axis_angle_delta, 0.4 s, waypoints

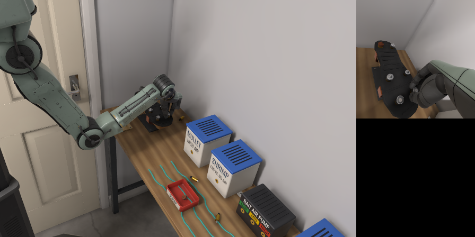R 656 -107 120, 0 1 -100, 97 24 0, 8, tips 19 42 148, 31 68 150, 8 71 150, -14 52 67. Base. Camera -297 -787 1014, 66 43 -62, 60 -79 9

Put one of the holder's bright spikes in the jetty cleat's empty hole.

position: 0.0 0.0 -0.1; rotation: -0.01 0.00 -1.00 32.9; gripper: 0.0; thumb: 0.3 1.5 -0.5; index: -0.2 -0.7 -0.2; middle: -0.1 -1.0 -0.4; ring: 0.0 0.0 0.0
base: 0.0 0.0 0.0
